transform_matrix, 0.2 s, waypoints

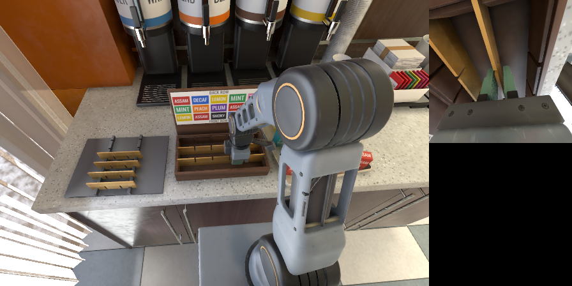R 401 54 30, 1 0 -100, -100 0 -1, 14. Base. Head -4 53. Camera 14 161 645, 60 -4 -80, -7 -100 0
matrix: 0.001 -1.000 0.007 0.401 -1.000 -0.001 0.005 0.054 -0.005 -0.007 -1.000 0.030; gripper: 0.014
base: 0.000 0.000 0.000
head: -0.071 0.925

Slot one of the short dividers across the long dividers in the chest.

matrix: 0.001 -1.000 0.009 0.402 -1.000 -0.001 0.005 0.054 -0.005 -0.009 -1.000 0.045; gripper: 0.020
